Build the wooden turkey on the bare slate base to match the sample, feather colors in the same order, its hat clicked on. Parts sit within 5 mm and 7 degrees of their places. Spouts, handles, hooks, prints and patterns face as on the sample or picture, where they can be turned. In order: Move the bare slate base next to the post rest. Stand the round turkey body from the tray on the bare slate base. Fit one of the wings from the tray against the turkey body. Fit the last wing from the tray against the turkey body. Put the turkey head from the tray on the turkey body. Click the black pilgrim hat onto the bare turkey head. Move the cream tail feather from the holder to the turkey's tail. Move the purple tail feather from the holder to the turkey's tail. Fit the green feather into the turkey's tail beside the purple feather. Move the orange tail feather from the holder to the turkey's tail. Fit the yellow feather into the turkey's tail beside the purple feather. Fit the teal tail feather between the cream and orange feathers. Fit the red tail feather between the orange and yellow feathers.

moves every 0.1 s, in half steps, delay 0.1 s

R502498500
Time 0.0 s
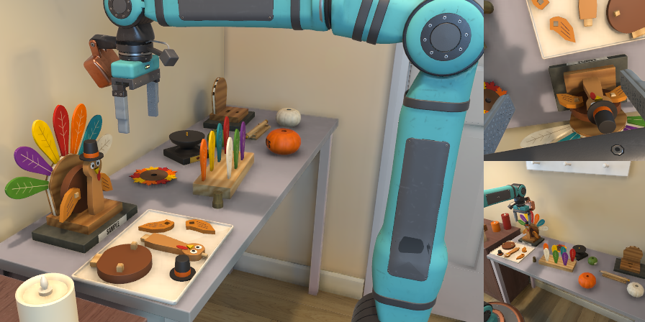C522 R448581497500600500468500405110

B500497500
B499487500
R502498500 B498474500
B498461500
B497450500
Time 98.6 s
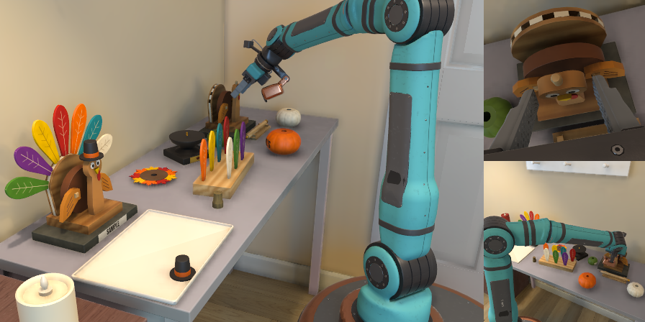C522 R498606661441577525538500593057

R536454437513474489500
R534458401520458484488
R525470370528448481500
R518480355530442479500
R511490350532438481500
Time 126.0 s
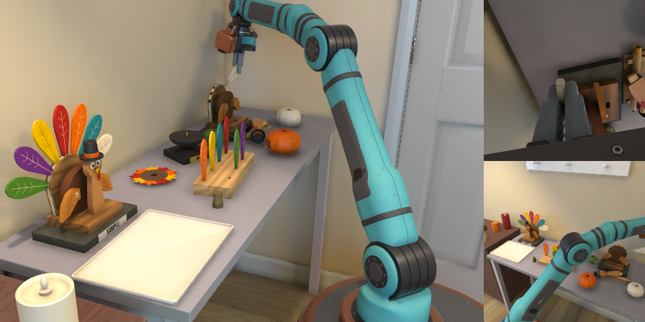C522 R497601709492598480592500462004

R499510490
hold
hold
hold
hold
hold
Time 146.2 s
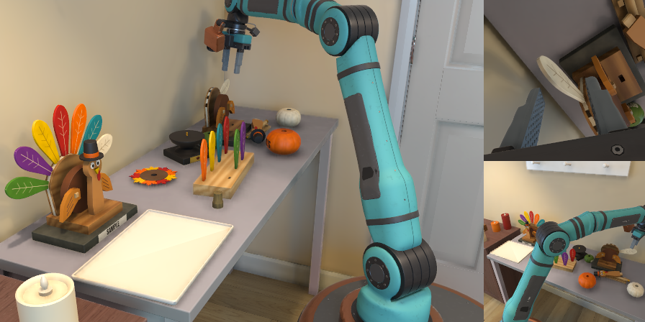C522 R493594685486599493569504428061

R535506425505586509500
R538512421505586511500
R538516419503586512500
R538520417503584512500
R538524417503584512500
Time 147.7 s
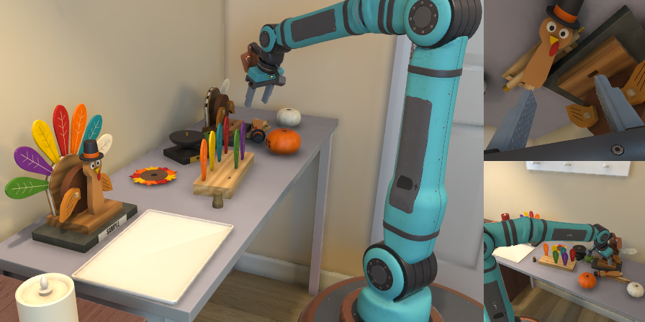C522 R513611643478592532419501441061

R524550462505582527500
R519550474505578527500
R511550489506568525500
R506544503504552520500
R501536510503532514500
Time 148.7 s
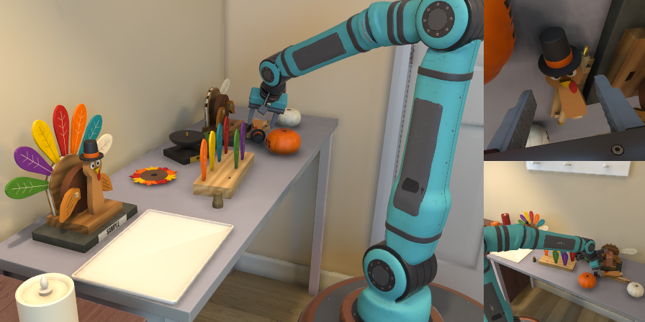C522 R516625639484586548402482500061

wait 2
R500506502
R499514508
R497524514502500500500
R496528518
R496528516
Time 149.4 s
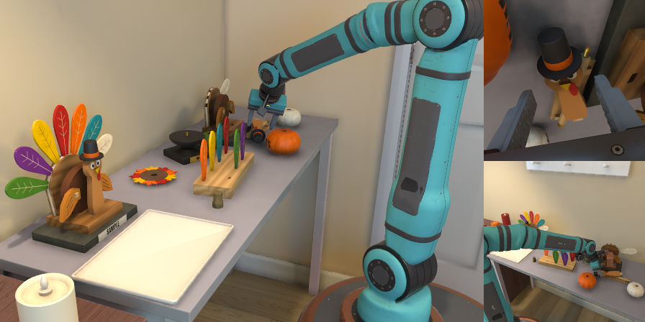C522 R516628640484586548402482500061

R497524514
R497518512
R497512508
hold
hold
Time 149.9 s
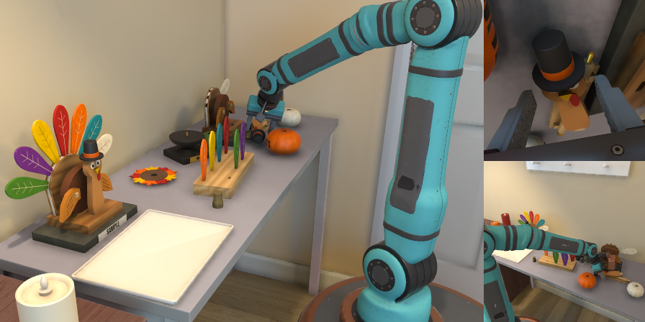C522 R515633643484586549402482500061

hold
R502498498500500500460
R502498498500500500460
R502498498500500500460
R500498498500500500490
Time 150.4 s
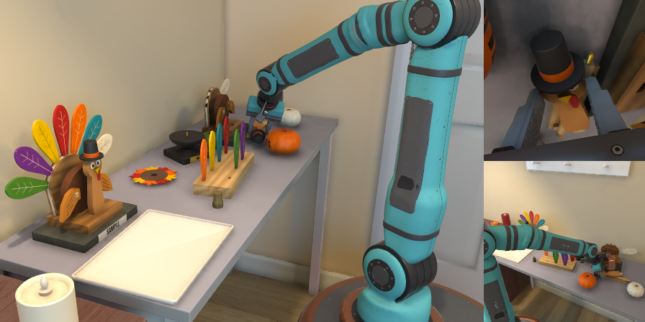C522 R515633643484586549402482500043

R500498498500500500490
R500498498500500500490
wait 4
R502492498
R502486498
R500470498497506508500
R496454500494512516500
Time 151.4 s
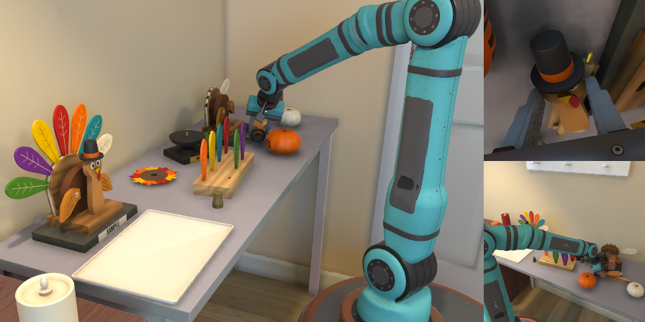C522 R515632643484586548402482500043

R490440501487524531500
R483430504482534544500
R477426506475542554500
R471426507472544558500
R471430509468546557500
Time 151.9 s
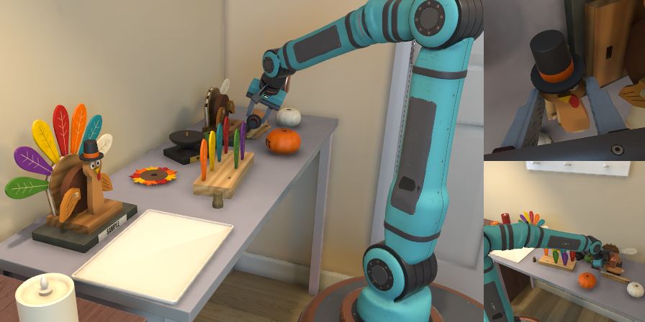C522 R512621644472586543411460521043

R469434509466546557500
R469438509464546557500
R469440509464546555500
R471444509463544555500
R471446511461544554500
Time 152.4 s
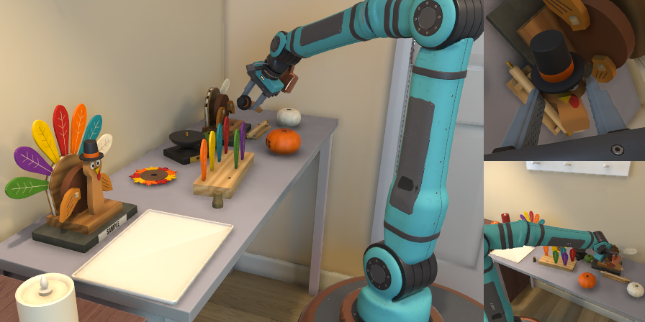C522 R506609646452580536443441557043

R471450509459542554500
R471454509457542554500
R473458509455540554500
R475460510453540554500
R475466510453538554500
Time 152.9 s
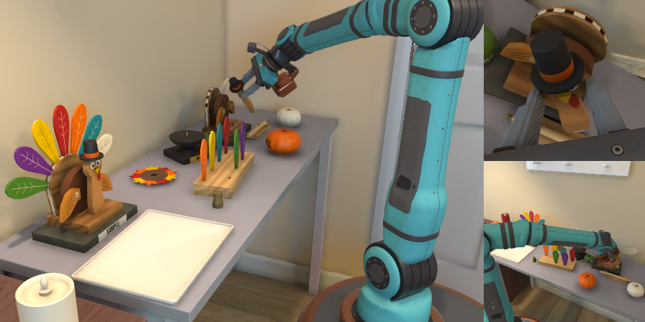C522 R500600649434569530486449585043

R477472508453536554500
R479480506451532551500
R483490504451530551500
R488500503453526548500
R494510501459522544500
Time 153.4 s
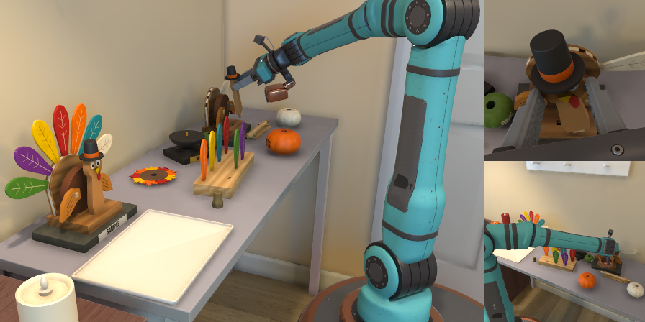C522 R496596650419552527520481596043

R496514500473514530500
R498514498
hold
hold
hold
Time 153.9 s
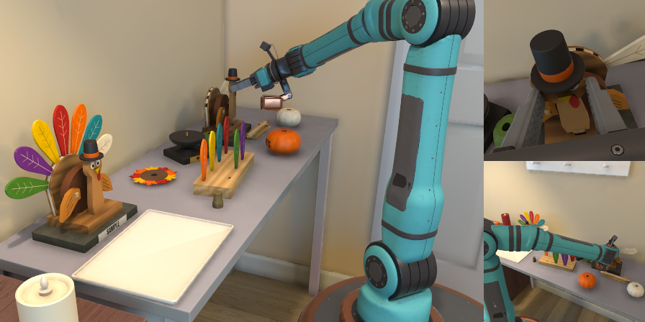C522 R495599651414543527530500595043

R502498498
R502498498500500502500
hold
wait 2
R502500498
R502504498
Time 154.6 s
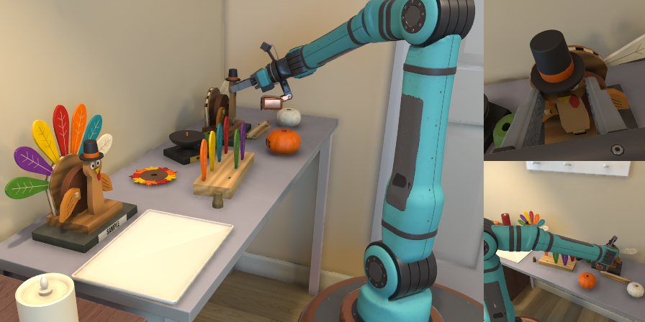C522 R495599651413542527530500595043

R502508498
R500510498
R500510496
R500510496
hold
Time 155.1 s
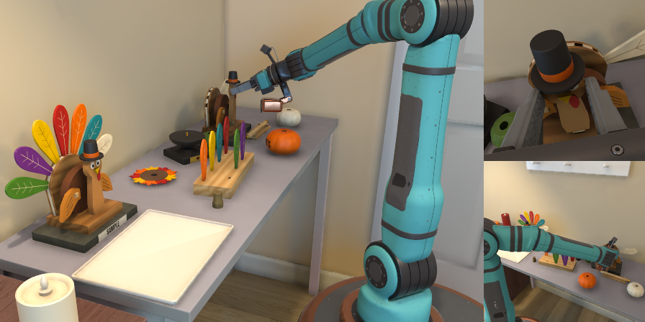C522 R495601651413542527530501595043

hold
R502500498500500500500
R502498498
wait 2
R500502498
R500510498
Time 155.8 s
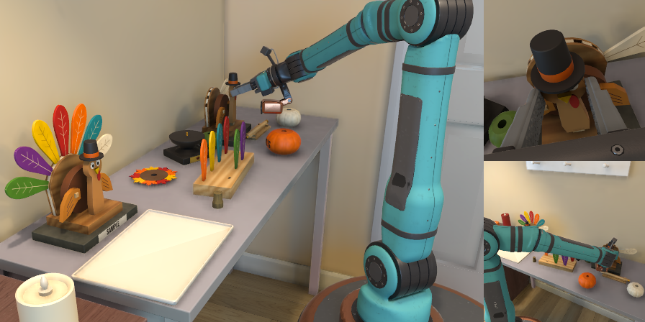C522 R495602651413542527530500595043

R500516498
R502516498
R502512498
hold
hold
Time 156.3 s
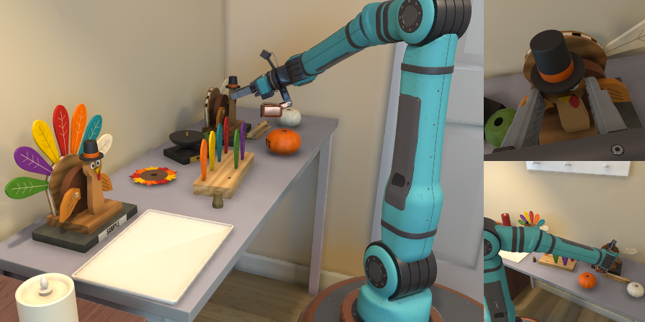C522 R495605651413542527530500595043

hold
R500502498500500498514
hold
hold
hold
hold
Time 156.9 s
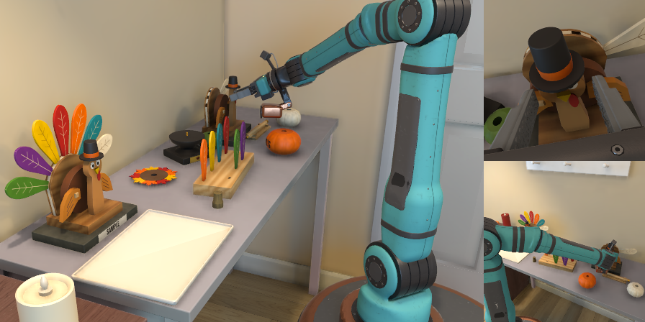C522 R495606651414542527530500595057

hold
hold
hold
hold
hold
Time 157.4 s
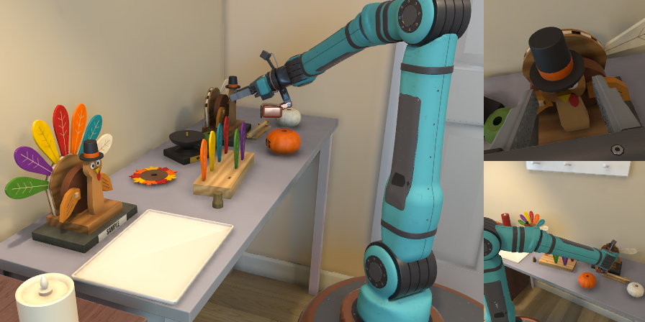C522 R495606651414542527530500595057

hold
R509494495
R517490492
R533480487
R548474483
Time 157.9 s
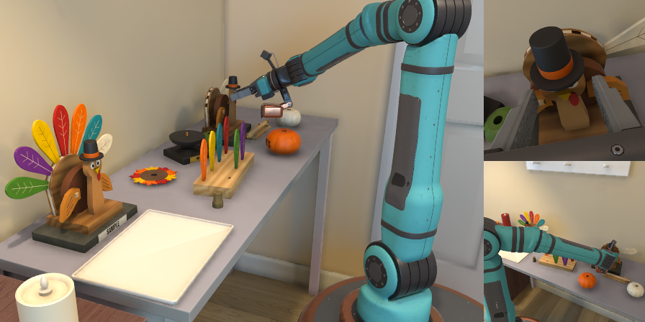C522 R496605650414542527530500595057

R563466472503492492500
R568462460508482485465
R562464446513468473500
R547468432515458465500
R530474421518450460500
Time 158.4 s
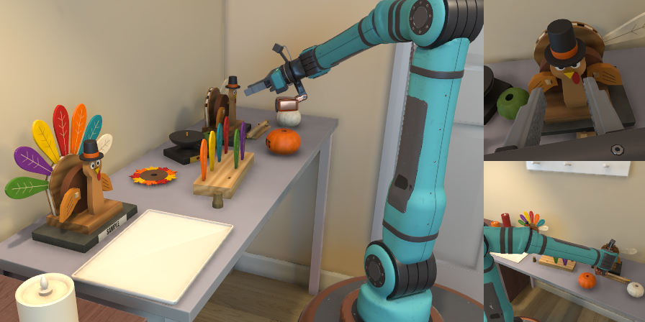C522 R508599644415549520520494598022

R519476411518444460500
R507480404520440460500
R502482400520438462500
R494486397520438464500
R490488395519436466500
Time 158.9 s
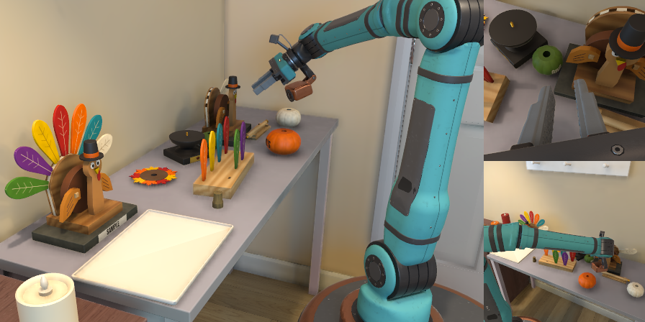C522 R510596629426567500483482597022

R486492394517436466500
R486494396515436467500
R484498396513434467500
R482502396513434469500
R480508396511434469500
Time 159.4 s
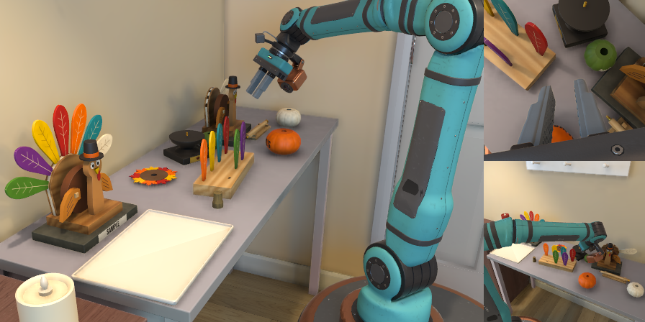C522 R508594608448583482441480578022

R480516398509434471500
R482528400505434470500
R483538408503436470500
R487548424500448476500
R491550445500462482500
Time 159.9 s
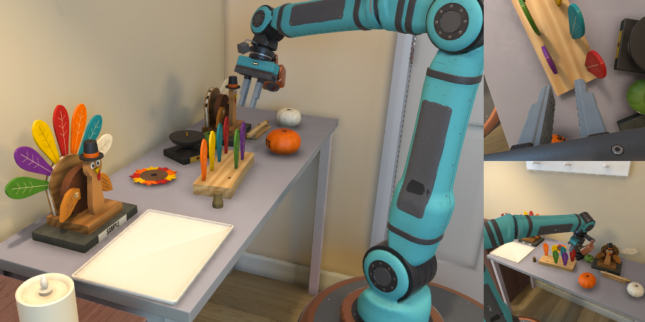C522 R504598589478593470410492543022

R495542465499478490500
R498530480
R499516490
hold
hold
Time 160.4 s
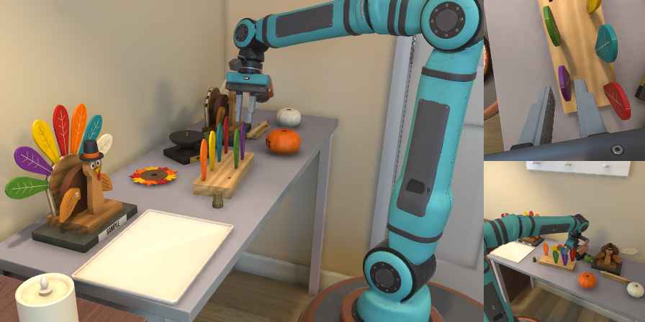C522 R502606581491594467403500526022

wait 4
R502500500
hold
hold
R500508496500498500500
R501518494
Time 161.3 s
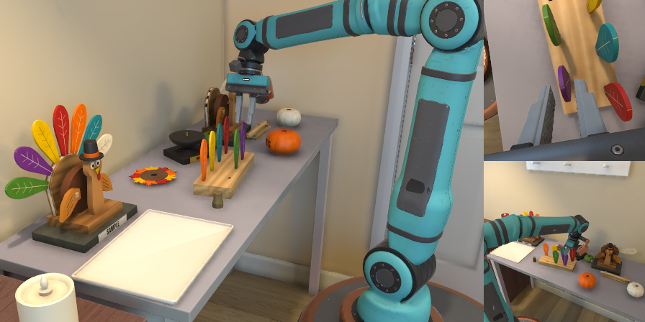C522 R502607582491594467404500526022

R499530490
R499534488
R499528488
R499520490
hold
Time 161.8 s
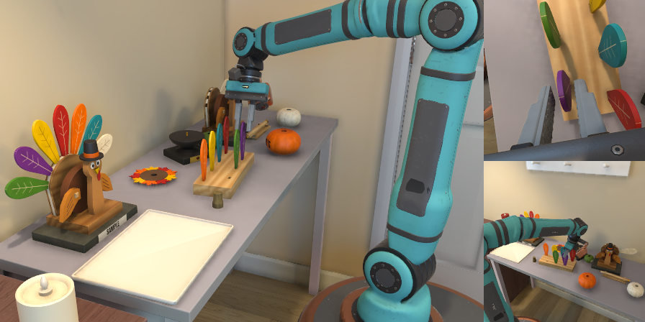C522 R502612580491594467403500526022

R500504496
hold
R500500498500500500478
hold
hold
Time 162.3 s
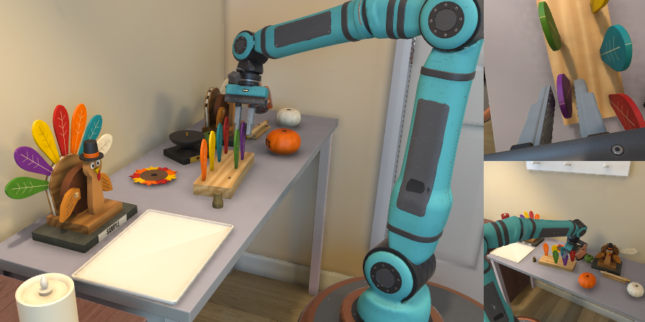C522 R502614579491594467403500526009

R502498498
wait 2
R502492498
R502486498
R500472498
R500458500
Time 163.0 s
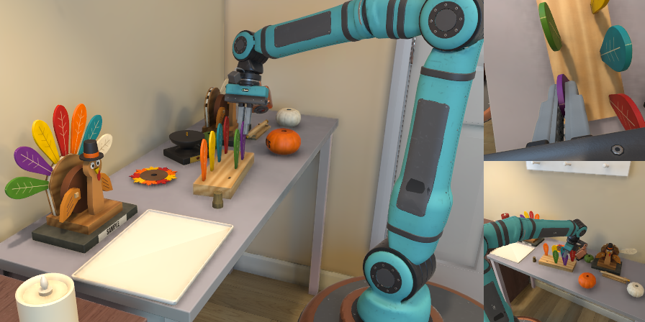C522 R502613579491594467403500526004

R502438502503502494500
R501422506508504485500
R492404519517508472500
R478396536526510460500
R458396556535510455500
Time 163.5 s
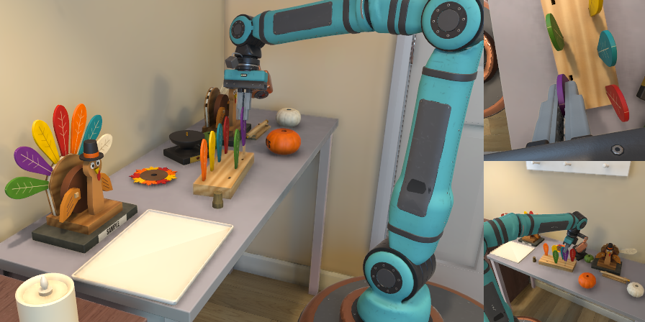C522 R501602580497595470404505527004

R441406573542508456500
R423422589548504464500
R408438601555498473500
R399456611558492486500
R394474618559486496500
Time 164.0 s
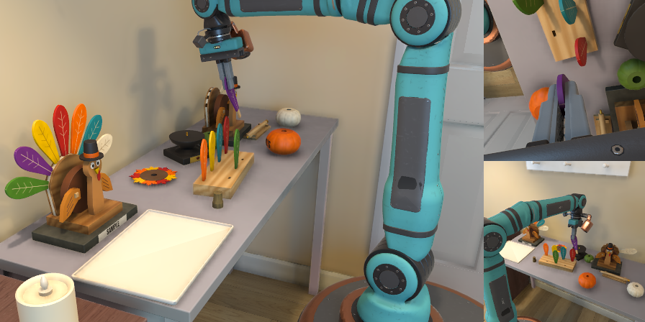C522 R490584595522598497409521536004

R398496621560484506500
R408516622557482512500
R429532606549484515500
R455538586537486514500
R478534556
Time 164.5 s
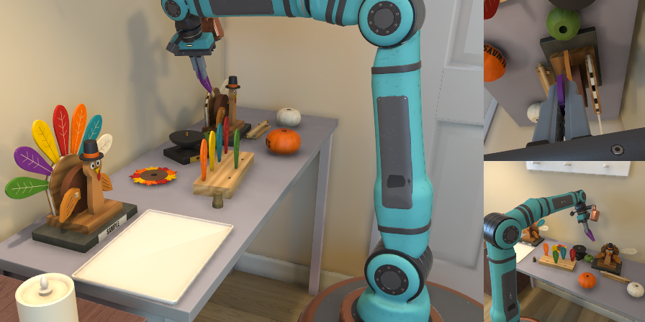C522 R470585619518591537406505532004

R493522533512496505500
R500512516
hold
hold
hold
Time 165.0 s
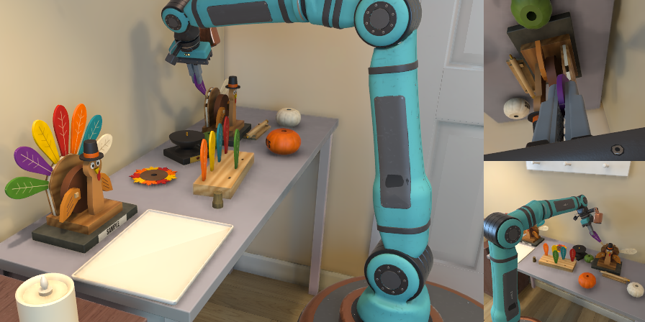C522 R468589626514589544405500530004

hold
R502500500
R502502504502500500500
R503506506
R503506508
R505508509
R505508509
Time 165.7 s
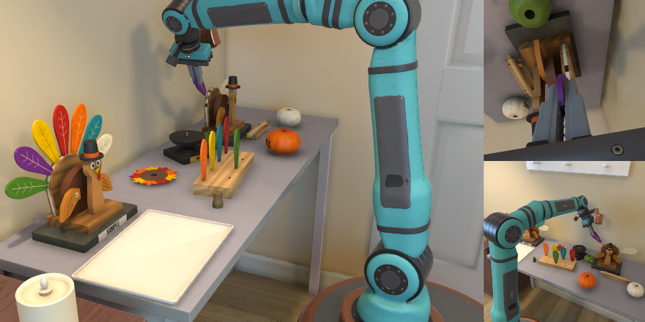C522 R468590627514588545405500530004

R507512511
R507516515
R508518519
R508520519
R507514515
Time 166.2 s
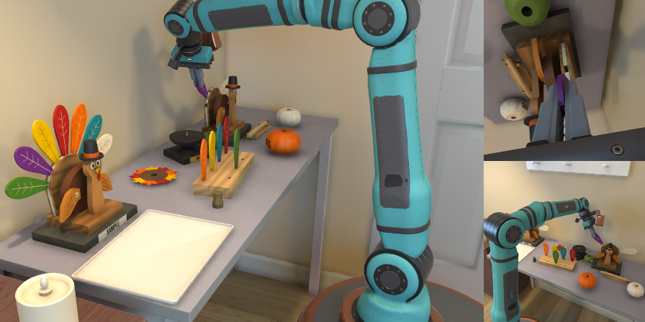C522 R469592629514588545405500530004

hold
hold
hold
R500500498498500500512
hold
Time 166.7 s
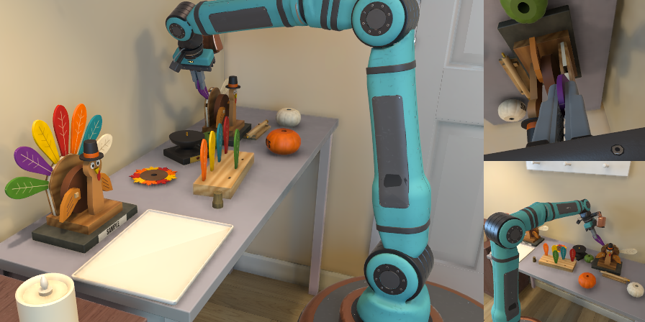C522 R470594631514588545405500530012

hold
hold
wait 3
R501490494
R499482490
R498466482
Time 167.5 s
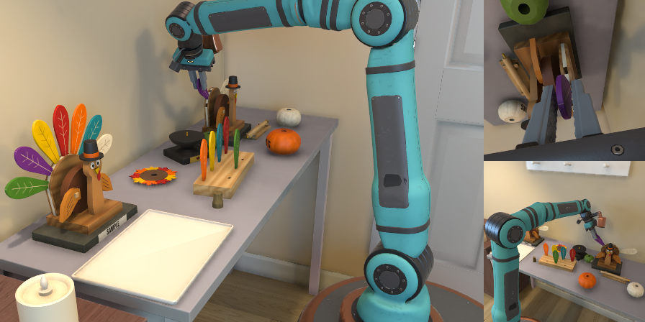C522 R470594631515588545405501530016

R495450473
R494434463498498502500
R495424453492498503506
R511432431477498506500
R529448406463496508500
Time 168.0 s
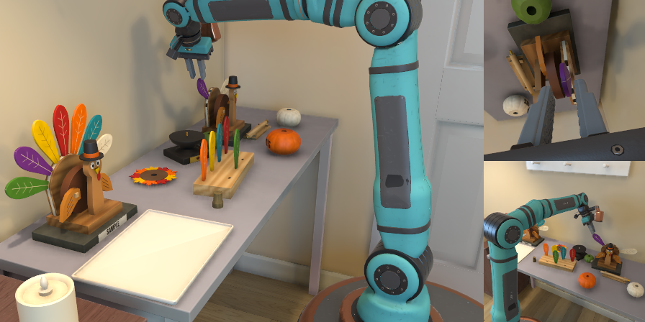C522 R468584625513589543404500529022

R551476388453496511500
R566498380446494513500
R574518379444496515500
R578532379442496514500
R580544379442498516500
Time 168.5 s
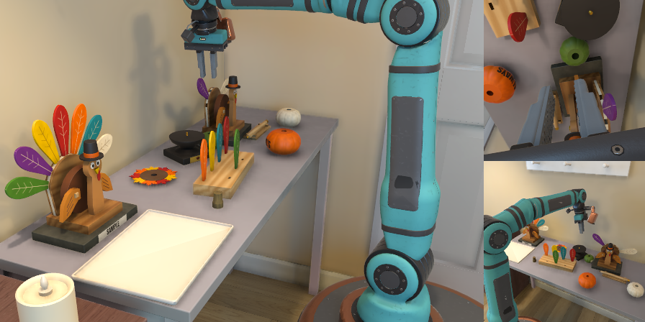C522 R480582602504599509403502526022

R580554379442498516500
R578560381442500516500
R572568382442500516500
R561576387444500517500
R551580394446502515500
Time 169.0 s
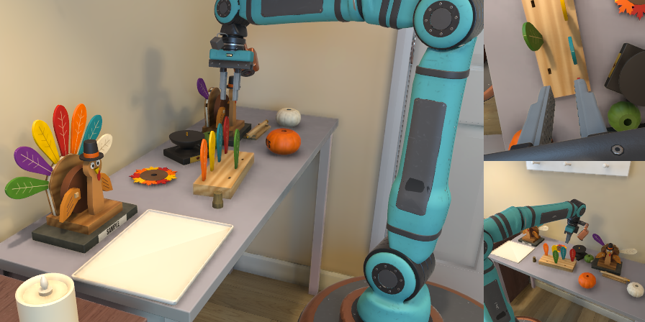C522 R493592581494597475403501525022

R532574415457502512500
R518564437469502509500
R506546460
R502530476492500503500
hold
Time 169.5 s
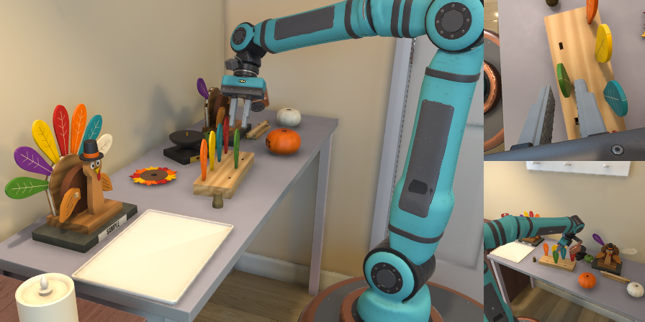C522 R498606567487587453403500526022

R501506494498500500500
hold
hold
hold
R501508494
R501518490
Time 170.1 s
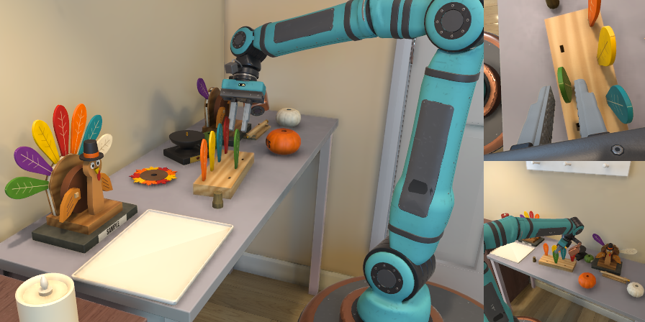C522 R498607566487587452403500526022

R498528484
R498532480
R498528482
R499520486
hold
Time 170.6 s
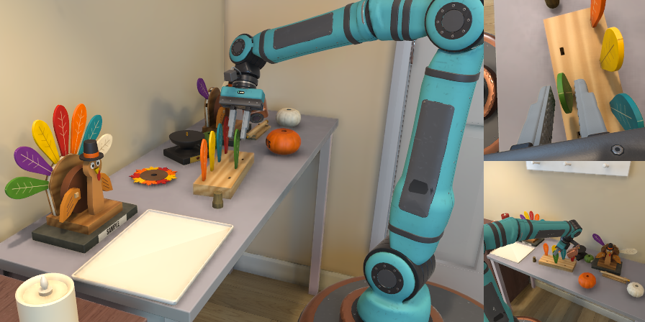C522 R497612563487587452403500526022

R500504496
hold
R502500498500500500478
R502498498
hold
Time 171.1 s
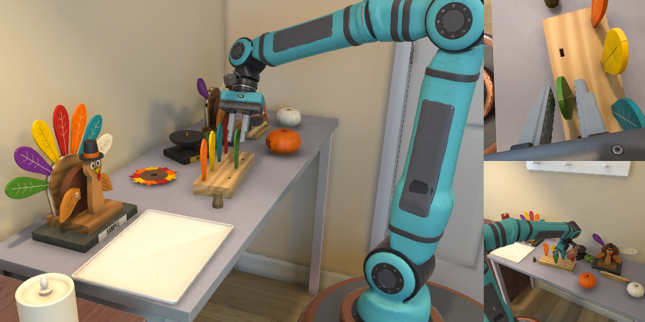C522 R497614563487587452403500526016

hold
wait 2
R500492498
R500486498
R502472498
R502460500
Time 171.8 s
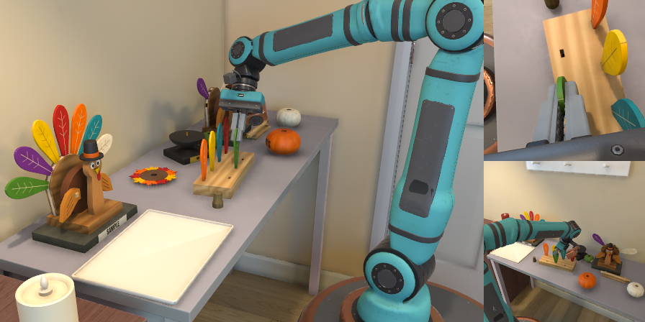C522 R497613562487587452403500526004

R502442502504502496500
R497428506509504491500
R491408511520506482500
R480394518531508475500
R467392525541510470500
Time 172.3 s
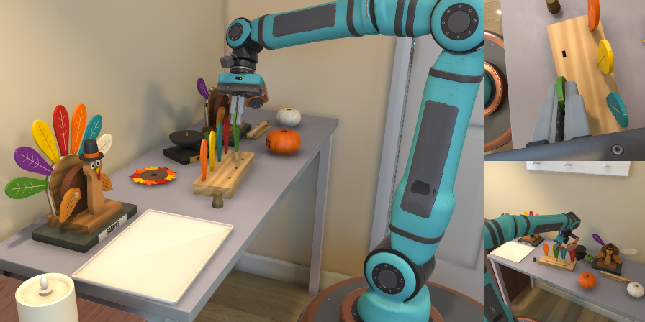C522 R496598564493591460404505529004

R457402532547510468500
R450418539551508469500
R443432547553504473500
R441450552557502475500
R438464560556498479500
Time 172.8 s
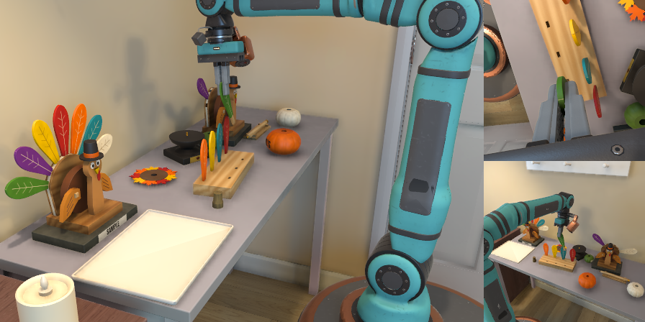C522 R487583571509599489408513536004

R437482568558496482500
R436496578558492486500
R437518590559490488500
R440536601559488490500
R445556609557488494500
